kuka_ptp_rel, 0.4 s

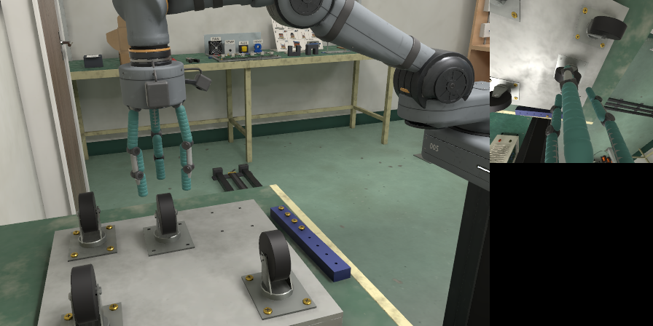R joints -4 11 53 44 -31 100 -97, 699 -41 926, 0 0 -100, 87 -50 -1, 68. Torso joints 695. Base. Camera 754 651 1215, -26 -90 -36, -96 29 -2

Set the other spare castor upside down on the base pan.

PTP_REL {A1 0.26, A2 -0.06, A3 0.73, A4 0.00, A5 0.42, A6 -0.91, A7 -0.81}
